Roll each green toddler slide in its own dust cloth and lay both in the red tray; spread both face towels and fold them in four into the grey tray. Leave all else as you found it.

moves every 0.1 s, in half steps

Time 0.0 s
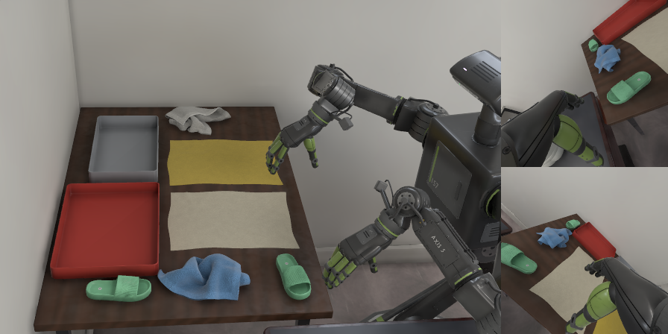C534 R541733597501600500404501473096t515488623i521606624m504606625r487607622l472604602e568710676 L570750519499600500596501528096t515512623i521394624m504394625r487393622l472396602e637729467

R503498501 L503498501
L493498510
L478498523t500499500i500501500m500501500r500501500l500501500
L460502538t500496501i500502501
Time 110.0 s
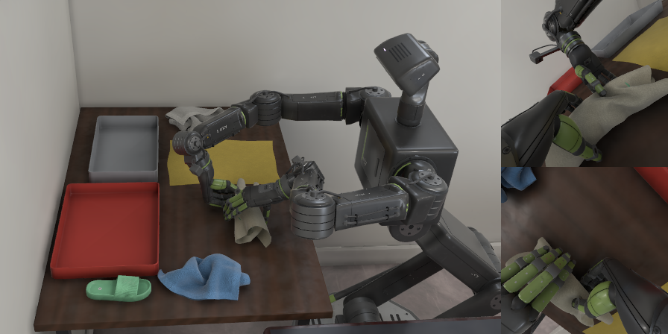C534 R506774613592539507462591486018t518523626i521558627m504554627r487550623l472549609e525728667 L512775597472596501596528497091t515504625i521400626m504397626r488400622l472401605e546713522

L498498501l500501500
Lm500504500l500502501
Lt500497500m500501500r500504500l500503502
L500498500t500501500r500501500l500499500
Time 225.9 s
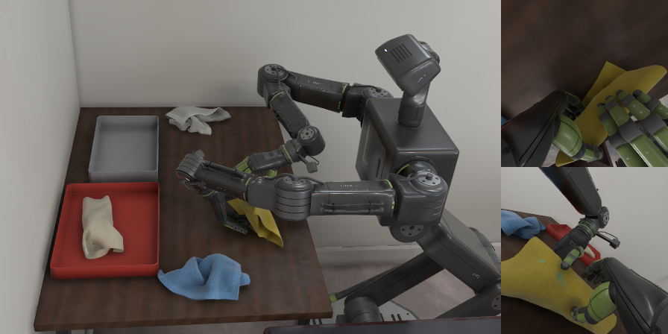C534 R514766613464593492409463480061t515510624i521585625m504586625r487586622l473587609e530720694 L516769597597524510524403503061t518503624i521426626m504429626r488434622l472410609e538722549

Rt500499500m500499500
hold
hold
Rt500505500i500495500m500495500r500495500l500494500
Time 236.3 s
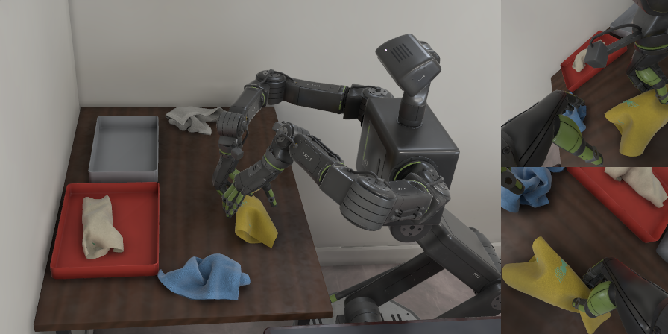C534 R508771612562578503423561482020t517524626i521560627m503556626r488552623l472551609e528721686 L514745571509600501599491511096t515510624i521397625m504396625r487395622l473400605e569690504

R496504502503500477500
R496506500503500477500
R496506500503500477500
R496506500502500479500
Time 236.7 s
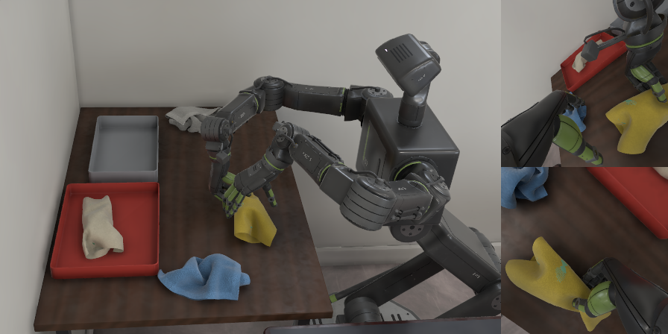C534 R508772612574567504434573483020t517524626i521560627m503556626r488552623l472551609e527724681 L514745571509600501599491511096t515510624i521397625m504396625r487395622l473400605e569690504

R496506500502500479500
R498506501503500477500
R498506501503500477500
R496506502503500479500
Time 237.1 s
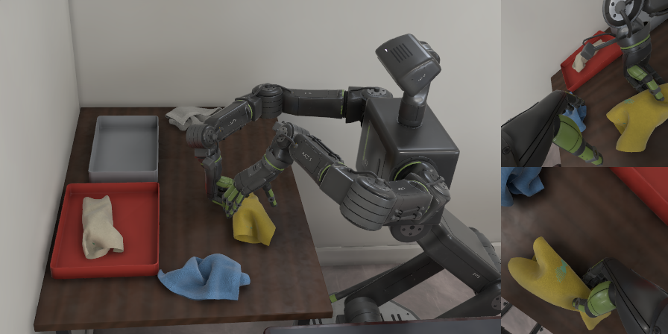C534 R507773612585552505449585485020t517524626i521560627m503556626r488552623l472551609e526726674 L514745571509600501599491511096t515510624i521397625m504396625r487395622l473400605e569690504

R496506502503500479500
R498508501501500478500
R498506501501500482500
R500502500501500488500
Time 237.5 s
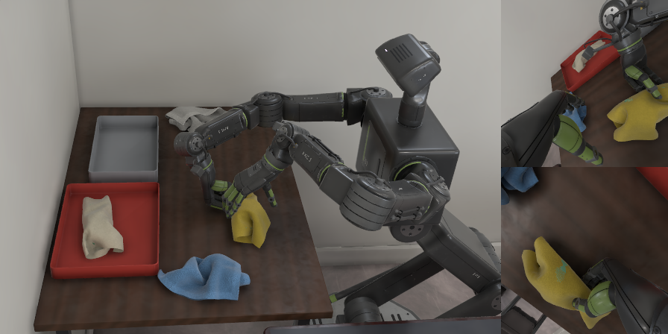C534 R506775612592540506461591486019t517524626i521560627m503556626r488552623l472551609e526729667 L514745571509600501599491511096t515510624i521397625m504396625r487395622l473400605e569690504

R501500502502500495500
hold
hold
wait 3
R502498504
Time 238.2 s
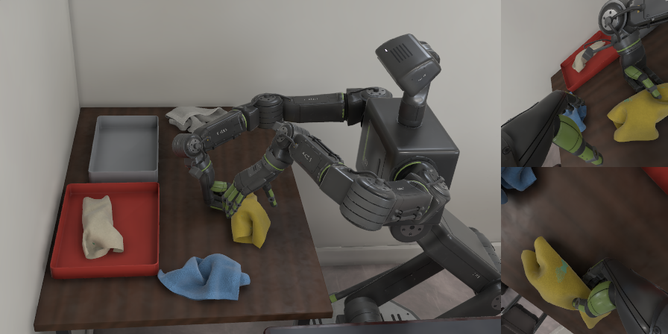C534 R506775612593537506464592486019t517524626i521560627m503556626r488552623l472551609e526730665 L514745571509600501599491511096t515510624i521397625m504396625r487395622l473400605e569690504

R500498504
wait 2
R503498501
hold
Rt498516496m501496498r500498499l500501500
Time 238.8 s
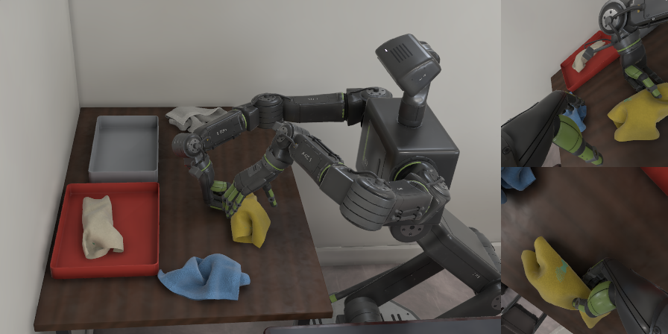C534 R506775612592538506464592486020t517524626i521560627m503556626r488552623l472551609e526730665 L514745571509600501599491511096t515510624i521397625m504396625r487395622l473400605e569690504

R503496501500498500500t498513497i500496498m501500498r500503499l500505500
Rt498507498i500502499m500506499r500506498l500511500
R503494501t498505499i500504499m500507500r500511499l500513500
R503492501499498503500t498501499i500505499m500509500r500513499l500510500
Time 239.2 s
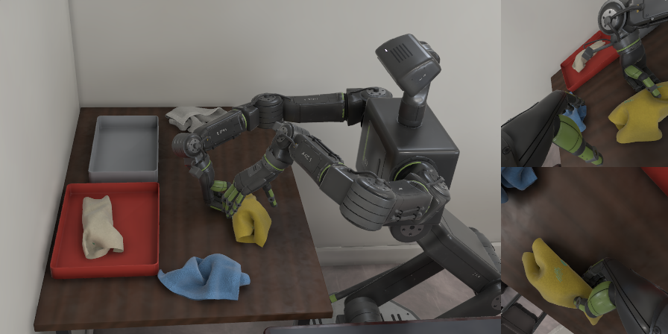C534 R506774612592538507464592486022t516528625i521565626m504563626r487561621l472563609e526729665 L514745571509600501599491511096t515510624i521397625m504396625r487395622l473400605e569690504

R503492501t498500499i500504499r500511500l501508500
R503492503501498502500t499497500i500506499m500506500r500508500l501507500
R503492503501498502500t500497500i500503500m500503500r500503500
R503492501501498502500t500494500i500504500m500504500r500504500l500506500
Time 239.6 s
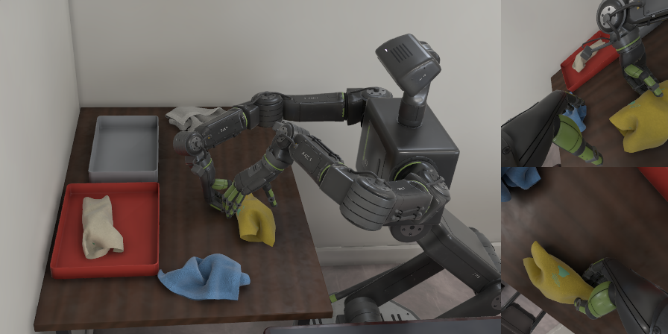C534 R506773612592539509462592486030t515526624i521570625m504570626r487570621l473571609e526728665 L514745571509600501599491511096t515510624i521397625m504396625r487395622l473400605e569690504

R503492501499498503500i500502500
R501492502499498503500t500494500i500504500m500504500r500505500l500505500
R498492501500498504500m500503500
R494492501500498509500t500495500i500505500m500505500r500505500l500505500
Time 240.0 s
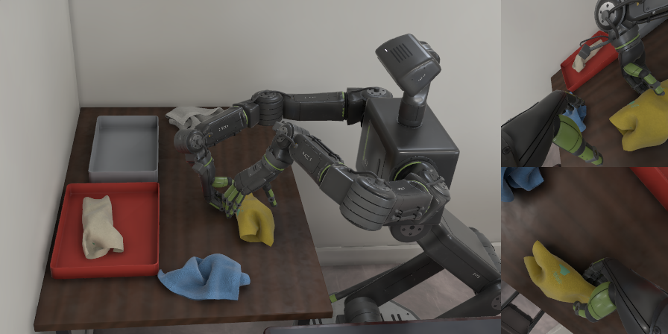C534 R506772612590542510460590485041t515519624i521575625m504574626r487576621l473577609e525727665 L514745571509600501599491511096t515510624i521397625m504396625r487395622l473400605e569690504

R488494503499500512500i500503500
R484494503499500512500t500495500i500505500m500505500r500505500l500505500
R482492504498500510500i500503500
R482490504499500512500t501495500i500505500m500505500r500504500l500504500
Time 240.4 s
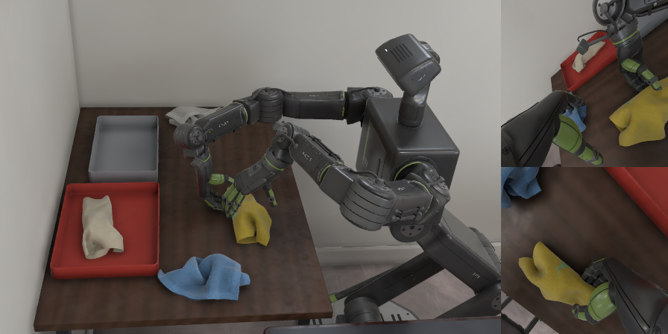C534 R502771612587548510453587484051t514514624i521580625m504580626r487580621l473582609e525725666 L514745571509600501599491511096t515510624i521397625m504396625r487395622l473400605e569690504

R484490508499500512500i500503500l500503500
R486486513497500517500t500496500i500503500m500503500r500503500l500503500
R490480522495498522500t500498500i500502500
R491472533495498527500t500497500i500503500m500502500r500503500l500502500
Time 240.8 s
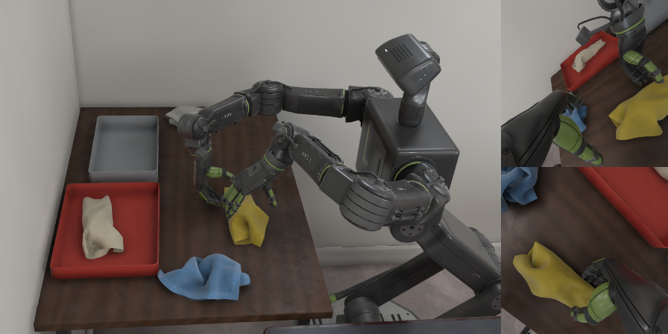C534 R498768616579561509441579482059t515510624i521584625m504583626r487584621l472586609e525722671 L514745571509600501599491511096t515510624i521397625m504396625r487395622l473400605e569690504

R492468541494498529500i500502500
R494464545494498529500t500498500i500502500m500502500r500502500l500502500 L503498501499500503500
R499466545495498527500m500502500 L501498502
R504464542496496526500t500499500i500502500m500502500r500502500l500501500 L500500504499500503500m500499500l499496498
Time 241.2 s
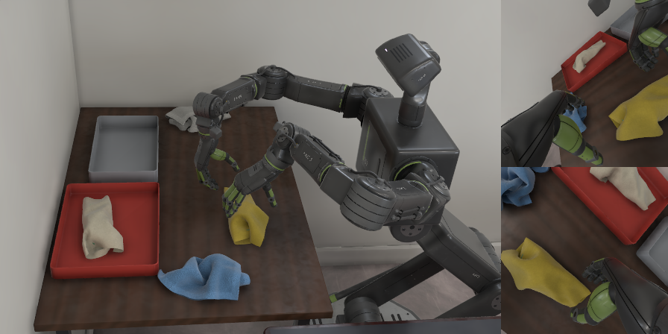C534 R496762625563577508426563478063t515508624i521586625m504586626r487586621l472589609e528718687 L513745571508600501599492511096t515510624i521397625m504396625r487395622l473400605e569690504

R510464542496496526500t500499500i500501500 L502502510499502503500
R513460542496496526500t500498500i500501500m500501500l500501500 L502504514500502504500
R517460543498496525500 L499504518500502504500
R522460543498496525500i500501500m500502500r500501500l500501499 L498506521500502504500t500501500i500498499r500499500
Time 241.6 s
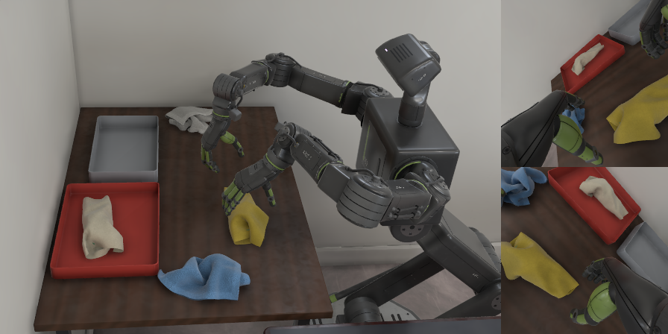C534 R499754634546588508416547474066t515506624i521587625m504587626r487588621l472589609e534714701 L513746574505600500599495510096t515510624i521397625m504395625r487395622l472397603e567690506

R524462544498496525500t500499500i500501500e536480560 L499508522500502504500
R524464544498496525500t500499500i500502500r500502500l500503499 L497510523500502504500
R526468543498496525500t500499500l500504499 L498510525500502504500e486494522
R525472546496496526500t500499500m500501500 L497510528498502505500m500499500
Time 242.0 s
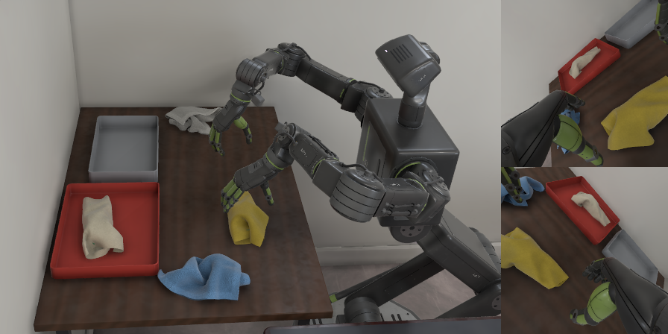C534 R503747644528596507409529470068t515505624i521589625m504589626r487589621l473591609e542710714 L512749580501600500600499508096t515511623i521400626m504395625r487394622l472397603e564689509

R524478546496498524500t500499500 L499510527498502505500
R524482546497498521500 L498512529500502504500t500501500r500499500l500499500
R523486549496498520500 L497514532501502506500
R523488551495500518500 L496516535501502506500i500495499m500499500
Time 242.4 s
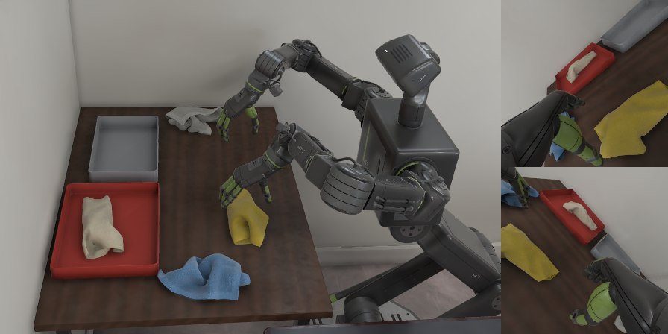C534 R506744653513599504406514469069t515505624i521589625m504589626r487590621l473591608e553712727 L511752586498600499600502507096t515512623i521400626m504395625r487394622l472397603e560689515

R523490551495500518500 L496520539500504504500
R521492545494500516500 L498518538500504504500
R518496534496500511500 L498514529
R512498521499500507500 L499508518i500499500
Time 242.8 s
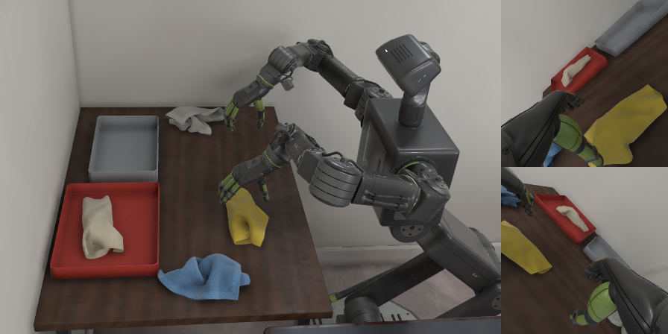C534 R510743663502600500405502469069t515505624i521589625m504589626r487590621l473591608e566716736 L510756594495600499600505504096t515512623i521395624m504394625r487393622l472398603e554690522

R505496506 L500502504501500502500
R502496499
R501498497500500500500
R502498499
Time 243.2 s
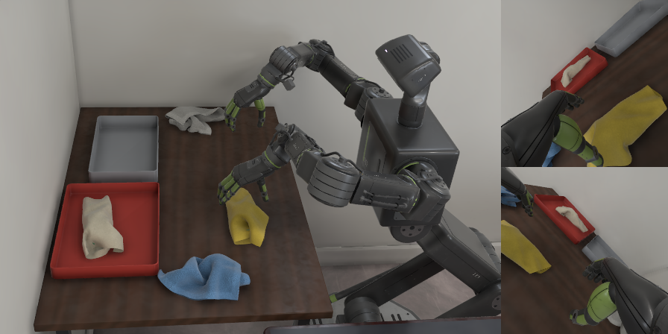C534 R510743664500600500405500468069t515505624i521589625m504589626r487590621l473591608e568716737 L510756595494600500600506504096t515512623i521394624m504394625r487393622l472398603e554691522

hold
hold
R503496497
R504496494 L503498497
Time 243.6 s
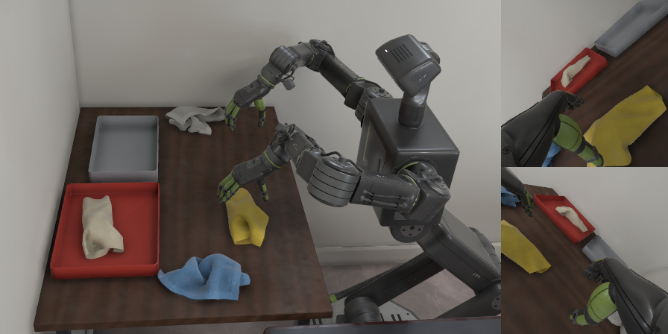C534 R511743664500600500405500469069t515505624i521589625m504589626r487590621l473591608e568716737 L510756595494600500600506504096t515512623i521394624m504394625r487393622l472398603e554691522

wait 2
L501498497
hold
L502498499
L503504507
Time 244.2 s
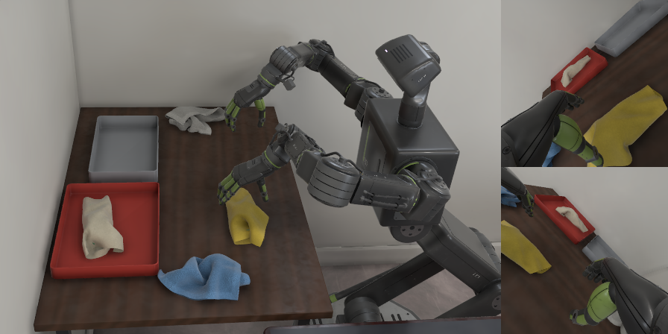C534 R511743664500600500405500469069t515505624i521589625m504589626r487590621l473591608e567716737 L510756595494600500600506504096t515512623i521394624m504394625r487393622l472398603e554691522

L504510518500498500500
L504520527500494500500e481500535
L503526531500494500500e478502543
L502530528500494500500
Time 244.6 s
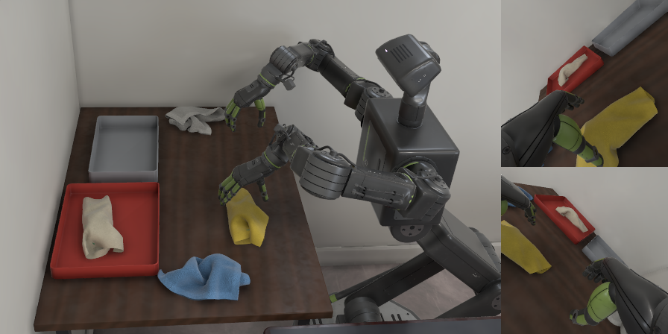C534 R511743664500600500405500469069t515505624i521589625m504589626r487590621l473591608e567716737 L510761601495600499600505508096t515512623i521394624m504394625r487393622l472398603e550691529

L503534521500494500500
L502538510500494500500
L501540502
L504546498
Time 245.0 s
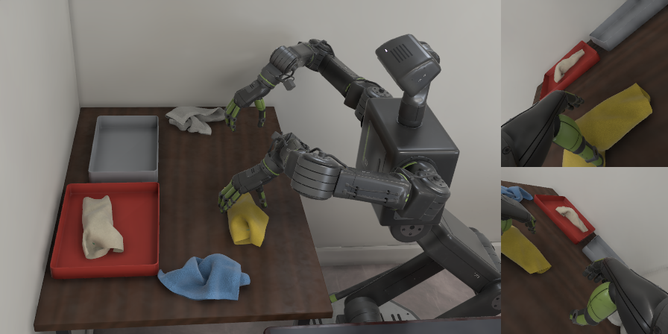C534 R511743664500600500405500469069t515505624i521589625m504589626r487590621l473591608e567716737 L510771603495600499599505511096t515512623i521394624m504394625r487393622l472398603e546696534

L504546498t500499500i500501500m500501500r501501500l500499499
L502530499
L502514499t500497501i500503501m500504500r500504500l499500500e496504506
L502504499r500503500l499499500
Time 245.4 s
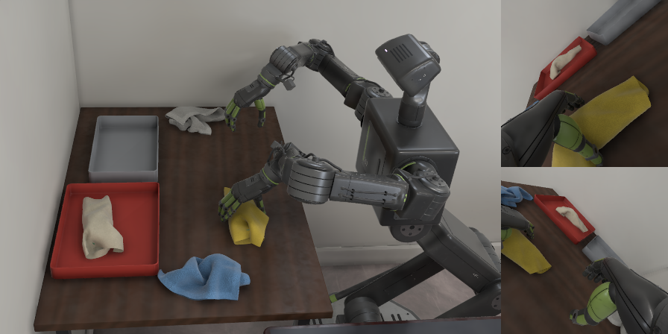C534 R511743664500600500405500468069t515505624i521589625m504589626r487590621l473591608e567716737 L510777604495600499599505511096t515509624i521396625m504396625r488396622l472400605e544700535

L501502497
hold
hold
Lt500498500i500502500r500504500l500503501
Lt500495501i500503501m500501500r500506500l500504502
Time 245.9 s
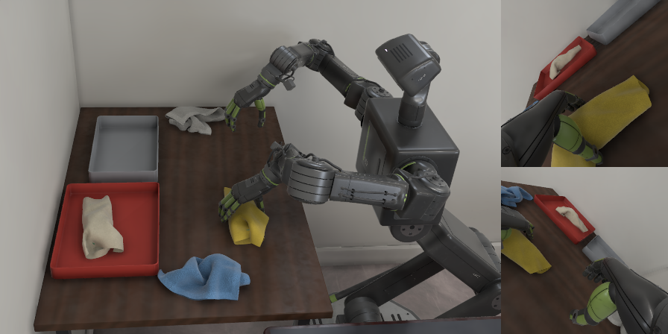C534 R511743664500600500405500469069t515505624i521589625m504589626r487590621l473591608e567716737 L510777603495600499599505511095t515508624i521399626m504398625r488398622l472399604e544700535

L502498499t500498500i500502500m500503500r500502500l500501500
Lt500496501i500502500m500501500r500503500l500502501
Lt500499500i500501500m500503500r500499500l500499500
hold
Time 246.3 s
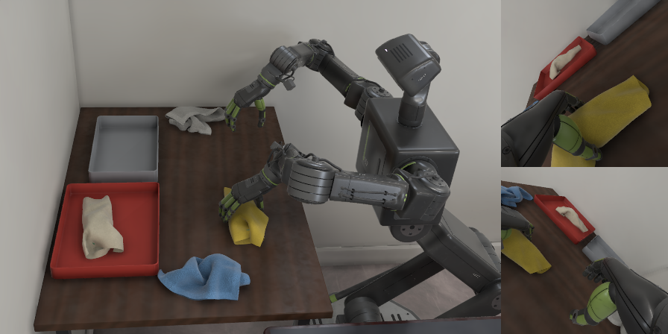C534 R511743664500600500405500469069t515505624i521589625m504589626r487590621l473591608e567716737 L510777603495600499599505511086t515504625i521405627m504400625r488402622l472402605e544700535

Lt500501499i500496498r500499500
Li500496498
Li500496498
Li500496498
Lt500496501i500493498m500501500r500503500l501503501
